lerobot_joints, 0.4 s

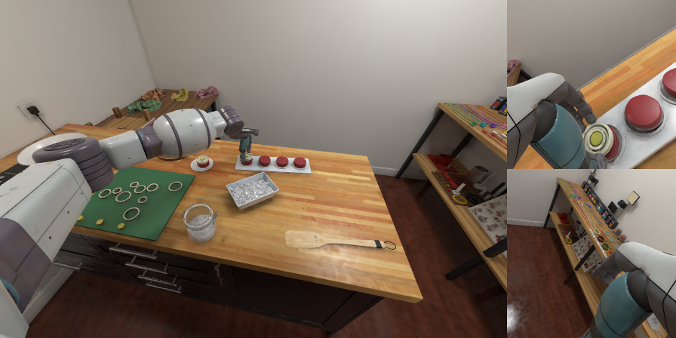R joints 125 102 -82 129 69 -102 65, 422 -585 1307, 0 0 -100, 69 -72 0, 119, tips 21 -14 152, 30 130 154, 6 130 155. L joints 85 39 -80 79 51 -59 48, 875 206 964, -3 -2 -100, -100 0 3, 47, tips 22 -22 153, 29 -93 155, 6 -87 154. Torso joints 539. Base. Head 12 41. Camera 149 17 1525, 74 15 -66, 20 -98 0
{"right_j1.pos": 124.9, "right_j2.pos": 101.8, "right_j3.pos": -81.8, "right_j4.pos": 129.1, "right_j5.pos": 69.1, "right_j6.pos": -102.4, "right_j7.pos": 64.7, "right_grip.pos": 100, "right_thumb_x.pos": 21.3, "right_thumb_y.pos": -13.6, "right_thumb_z.pos": 151.9, "right_index_x.pos": 29.9, "right_index_y.pos": 129.6, "right_index_z.pos": 153.6, "right_middle_x.pos": 5.8, "right_middle_y.pos": 130.3, "right_middle_z.pos": 154.5, "left_j1.pos": 84.8, "left_j2.pos": 38.8, "left_j3.pos": -79.8, "left_j4.pos": 79.1, "left_j5.pos": 51.5, "left_j6.pos": -59.0, "left_j7.pos": 47.9, "left_grip.pos": 40, "left_thumb_x.pos": 21.6, "left_thumb_y.pos": -22.2, "left_thumb_z.pos": 152.9, "left_index_x.pos": 29.5, "left_index_y.pos": -92.6, "left_index_z.pos": 154.8, "left_middle_x.pos": 5.6, "left_middle_y.pos": -87.1, "left_middle_z.pos": 154.4, "t1.pos": 539.0, "forward.pos": 0.0, "left.pos": 0.0, "turn_left.pos": 0.0, "pan.pos": 11.6, "tilt.pos": 41.2}

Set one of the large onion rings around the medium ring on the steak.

{"right_j1.pos": 125.0, "right_j2.pos": 101.8, "right_j3.pos": -81.7, "right_j4.pos": 129.1, "right_j5.pos": 69.1, "right_j6.pos": -102.5, "right_j7.pos": 64.6, "right_grip.pos": 100, "right_thumb_x.pos": 21.2, "right_thumb_y.pos": -13.5, "right_thumb_z.pos": 151.9, "right_index_x.pos": 30.0, "right_index_y.pos": 129.5, "right_index_z.pos": 153.6, "right_middle_x.pos": 5.7, "right_middle_y.pos": 130.2, "right_middle_z.pos": 154.5, "left_j1.pos": 85.4, "left_j2.pos": 39.0, "left_j3.pos": -81.2, "left_j4.pos": 79.6, "left_j5.pos": 49.6, "left_j6.pos": -58.2, "left_j7.pos": 49.3, "left_grip.pos": 27, "left_thumb_x.pos": 21.6, "left_thumb_y.pos": -26.5, "left_thumb_z.pos": 152.4, "left_index_x.pos": 29.5, "left_index_y.pos": -90.5, "left_index_z.pos": 154.1, "left_middle_x.pos": 5.7, "left_middle_y.pos": -85.9, "left_middle_z.pos": 154.3, "t1.pos": 538.3, "forward.pos": 0.0, "left.pos": 0.2, "turn_left.pos": 0.0, "pan.pos": 11.6, "tilt.pos": 41.2}
